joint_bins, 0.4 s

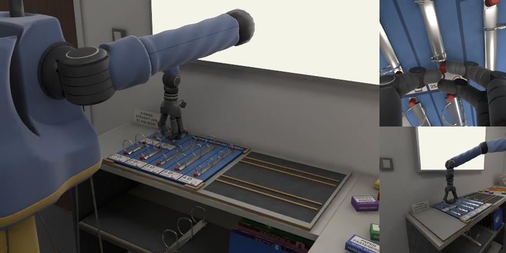R joints 99 19 -116 99 -66 8 -84, 727 -10 828, -7 2 -100, -29 -96 0, 0, tips 0 -13 160, 15 14 162, -15 2 157. Torso joints 686. Base. Camera -735 -1113 1599, 77 52 -36, 56 -83 -1

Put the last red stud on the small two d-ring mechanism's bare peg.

127 127 128 128 128 127 129 0 128 128 128 128 128 128 128 128 128 128 128 128 128
